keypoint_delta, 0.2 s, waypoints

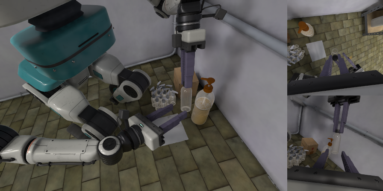R 58 424 269, 78 24 57, 62 -29 -73, 54. L 100 346 333, -2 92 -38, 13 -38 -92, 22. Camera 833, -11 76 64, 99 15 0

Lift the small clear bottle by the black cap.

R521507516501498499500498499 L500500500500504509502498492
